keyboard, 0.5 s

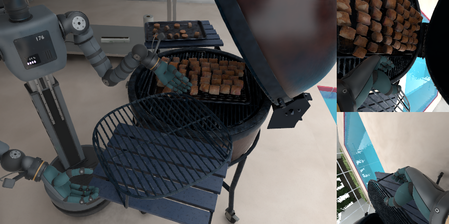R -223 676 412, 98 -6 17, 14 88 -46, 61, tips 15 9 124, 21 85 125, 4 84 125, -12 85 122, -28 87 109. L 75 648 855, 80 19 -57, -21 -81 -56, 60, tips 15 -9 124, 21 -85 125, 4 -84 125, -13 -85 121, -28 -87 109. Camera 789, 0 69 72, 100 0 0

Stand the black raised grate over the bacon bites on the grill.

R> a33 r2 w47 e9 l5 x1 L> d70 s34 e20 x1
